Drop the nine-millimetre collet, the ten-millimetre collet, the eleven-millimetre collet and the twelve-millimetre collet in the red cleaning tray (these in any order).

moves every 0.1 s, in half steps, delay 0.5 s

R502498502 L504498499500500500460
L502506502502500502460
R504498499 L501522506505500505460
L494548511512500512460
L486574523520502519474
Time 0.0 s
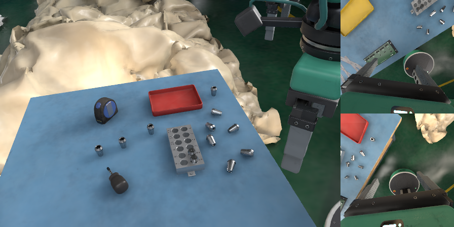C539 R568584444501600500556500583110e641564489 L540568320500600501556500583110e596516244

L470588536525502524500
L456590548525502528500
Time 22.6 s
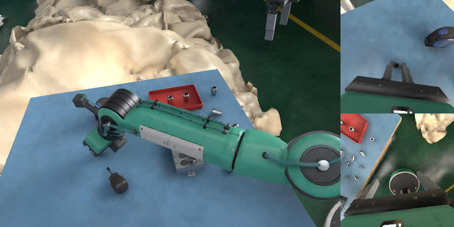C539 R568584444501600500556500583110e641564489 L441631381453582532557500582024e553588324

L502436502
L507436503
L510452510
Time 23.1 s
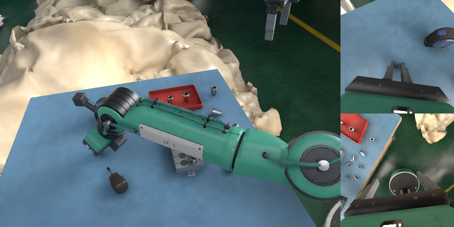C539 R568585444501600500556500583110e641564489 L441629381453582532557500582019e552587323

L504494501
hold
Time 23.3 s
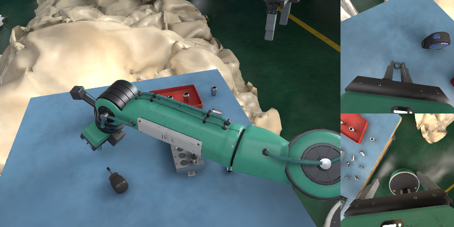C539 R568585444501600500556500583110e641565489 L441623381453582532557500582019e552585322

hold
L513496514
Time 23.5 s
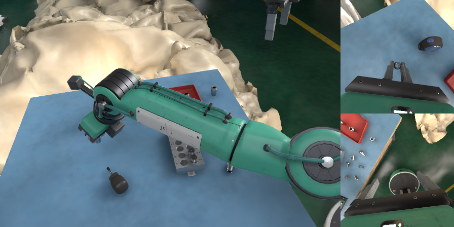C539 R569584444501600500556500583110e641565489 L442619381453582532557500582019e551583322

L526496532500504500500
L543494559500510500500
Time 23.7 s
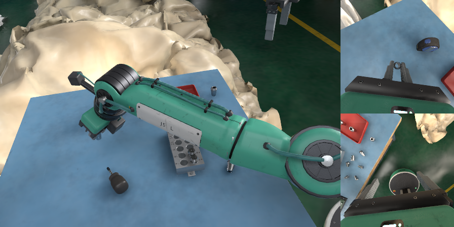C539 R568584444501600500556500583110e641565489 L442617383453582532557500582019e551583322

L556494577500514500500
L567494592500516500500
L570494595502516500500
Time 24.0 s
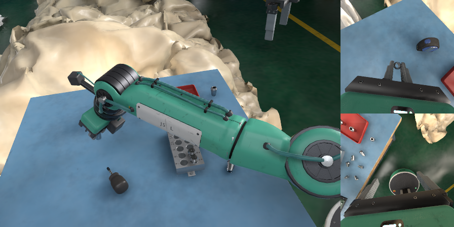C539 R568584444501600500556500583110e641565489 L442617383453582532557500582019e551583322

L570494595502518500500e505510530
L568494596500518500500
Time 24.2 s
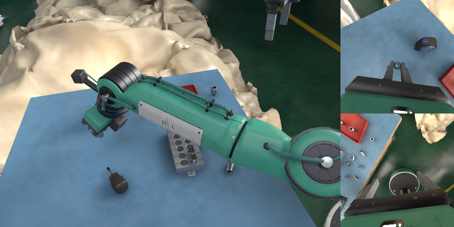C539 R568584444501600500556500583110e641565489 L444617386453582533558500582019e551584322

L568492596500516500500
L570494597500516500500
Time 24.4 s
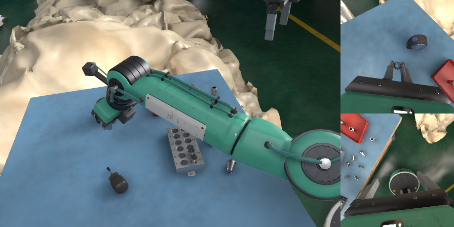C539 R568584444501600500556500583110e641565489 L450617393455582535562500579019e552586323

L570496595500516500500
L567504590500516500500
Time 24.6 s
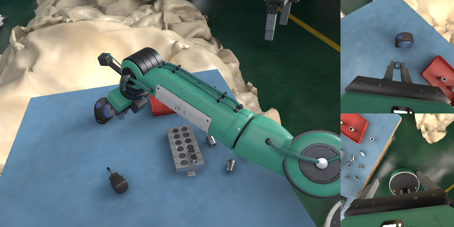C539 R568584444501600500556500583110e641565489 L457616403457582538566500575019e553589325

L556522575502516500500
L540542554502512500500
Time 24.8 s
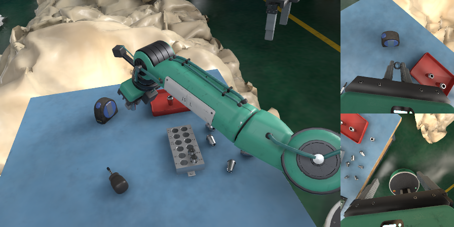C539 R568584444501600500556500583110e641564489 L464616413459582541571500571019e553589328

L523552528500506500500
L512550510
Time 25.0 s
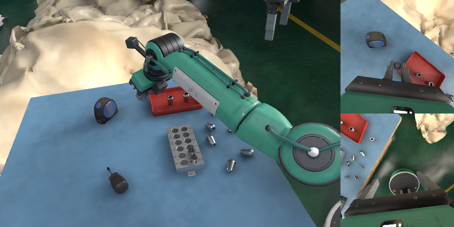C539 R568585444501600500556500583110e641564489 L471616423462582543575500567019e554590332

L504536499
L502522500500500500516
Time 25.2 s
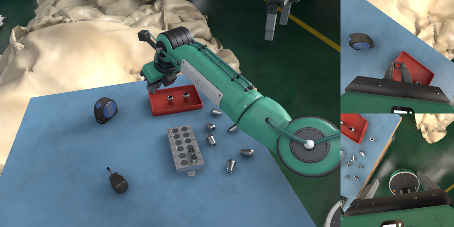C539 R568585444501600500556500583110e641564489 L478616433464582545578500562019e555592337

hold
hold
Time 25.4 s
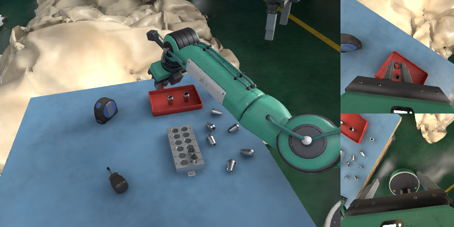C539 R569584444501600500556500583110e641564489 L482620439467582547581499559019e557594340

hold
hold
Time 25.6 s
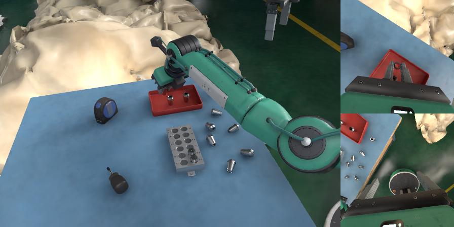C539 R568585444501600500556500583110e641564489 L483625440467582547582500558019e558596341

hold
hold
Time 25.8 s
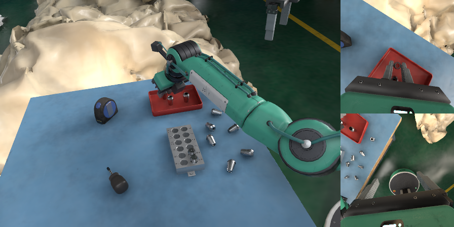C539 R568584444501600500556500583110e641564489 L483628440467582547582500558023e559597341

hold
L502498498
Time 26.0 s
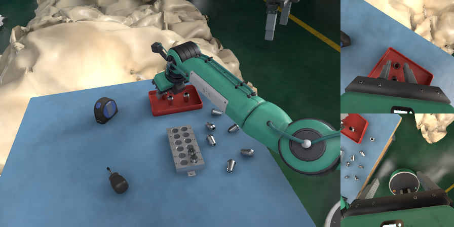C539 R569584444501600500556500583110e641564489 L483629440467582547582500558035e559597341

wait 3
L502482500
L506464501500500500505
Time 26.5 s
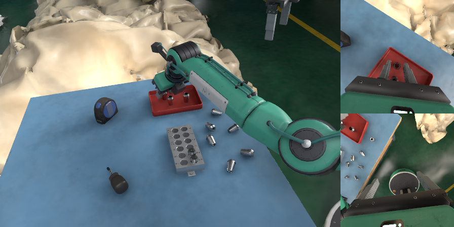C539 R569584444501600500556500583110e641564489 L483629440467582547582500558035e559597341

L519442503500504500500e489478498
L535436504498510498500e489478494
L568448508491520497500e492486491
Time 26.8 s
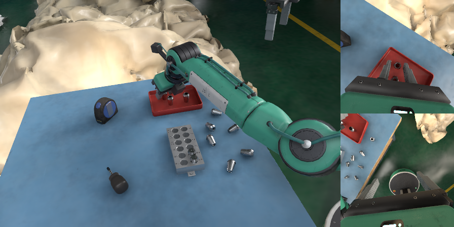C539 R568584444501600500556500583110e641564489 L483629440467582547582500558035e559597341

L602472513487530496500
L619490516487534494500
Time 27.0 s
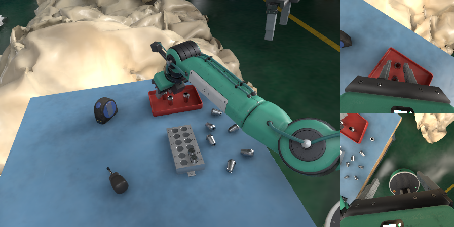C539 R568585444501600500556500583110e641564489 L483627440467582547582500558038e559597341

L618498514486536492500
L612502513489534494500
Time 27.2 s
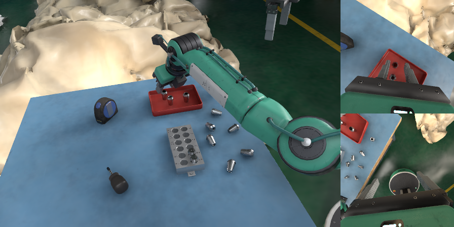C539 R568584444501600500556500583110e641564489 L485621440468582547583500556040e558595340

L599502511489530494500
L574502507491522495500
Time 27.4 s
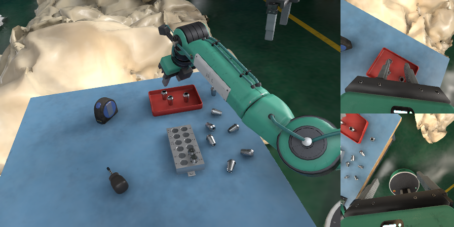C539 R568585444501600500556500583110e641564489 L493617441473584547587501549040e557593339

L548500506495514497500
L523500502498506498500
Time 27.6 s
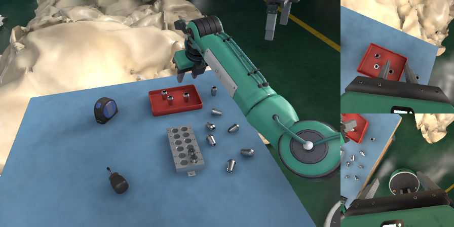C539 R569584444501600500556500583110e641564489 L505616442480587546592501538040e557595337

L508500501
hold
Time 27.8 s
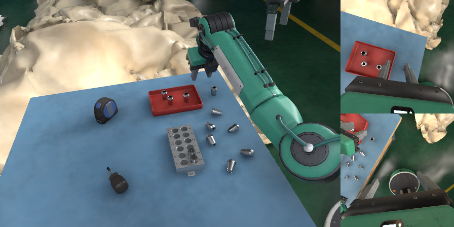C539 R569584444501600500556500583110e641564489 L516617443487589544596501527040e557596337

hold
L504508499
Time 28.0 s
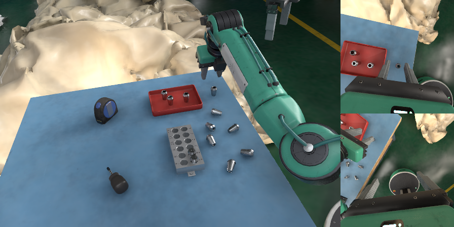C539 R569584444501600500556500583110e641564489 L523617444491590542598501520040e558597337

L506520497
L505538495
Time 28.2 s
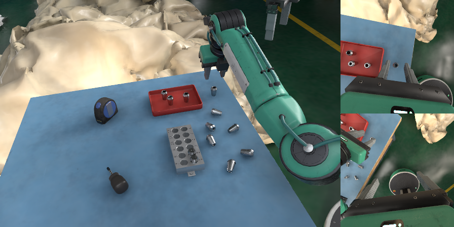C539 R568584444501600500556500583110e641564489 L525617444492591542598500519040e558597337

L504548497
L504548497
L504536499500500500488
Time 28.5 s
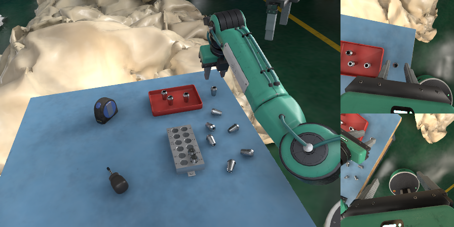C539 R568584444501600500556500583110e641564489 L525617444492591542598500519040e558597338

L504524499
L502514500
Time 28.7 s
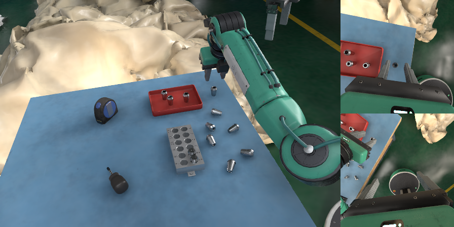C539 R569584444501600500556500583110e641564489 L525619444492591542598500519040e559598337

hold
L502500500
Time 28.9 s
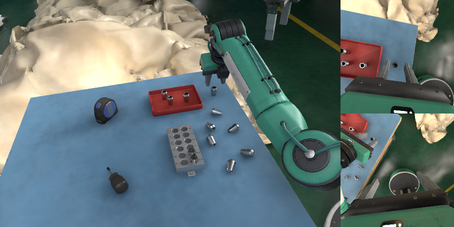C539 R569584444501600500556500583110e641564489 L525625444492591542598500519040e560601336

L502498500500500500472
hold
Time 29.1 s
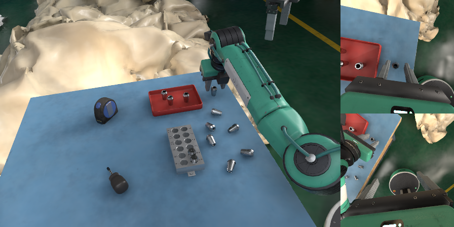C539 R568585444501600500556500583110e641564489 L525629444492591542598500519032e561602336

hold
hold
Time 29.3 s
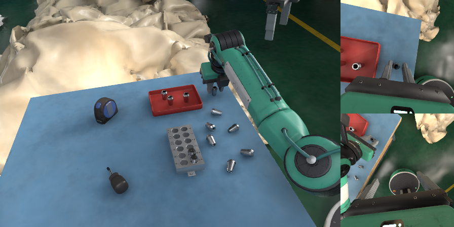C539 R569584444501600500556500583110e641564489 L525631444492591542598500519028e561603335

L502496500
L502486500
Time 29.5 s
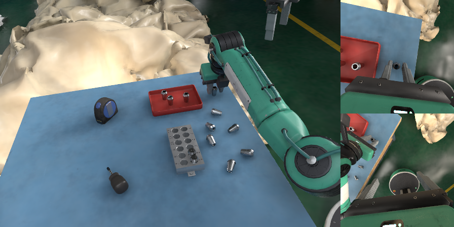C539 R568584444501600500556500583110e641564489 L525631444492591542598500519028e561603335

L502470502
L502448502
L500434500
L494444499
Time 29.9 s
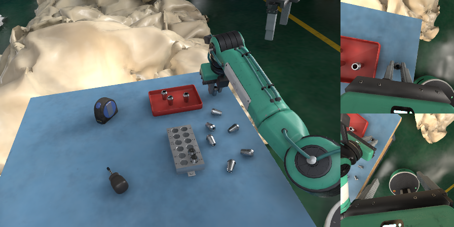C539 R569584444501600500556500583110e641564489 L525631444492591542598500519019e561603335

L490464500
L492484499
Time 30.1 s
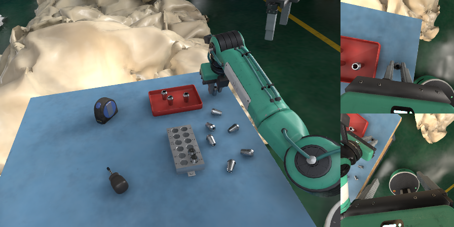C539 R568585444501600500556500583110e641564489 L525630443492591541598500519019e561603335

L498492500
hold
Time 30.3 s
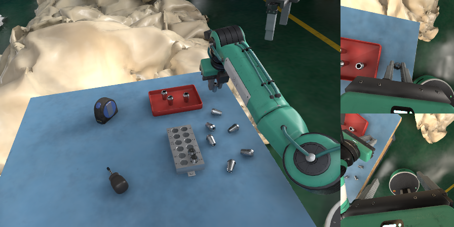C539 R568585444501600500556500583110e641564489 L525626444492591542598500519019e560601336

hold
L490496500
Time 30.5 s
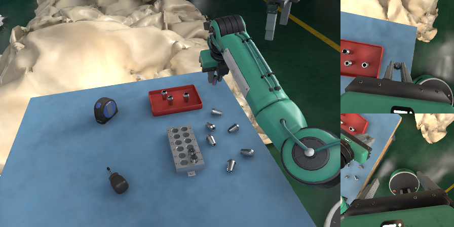C539 R569584444501600500556500583110e641564489 L525619444492591542598500519019e559598337

L474496501
L449494501
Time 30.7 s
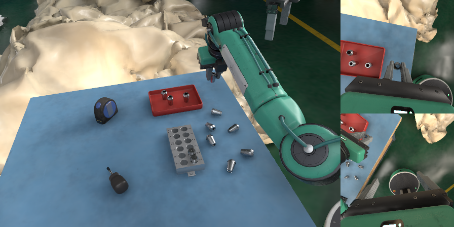C539 R568584444501600500556500583110e641564489 L523618444492591542598500519019e558597337

L429494500
L417500500
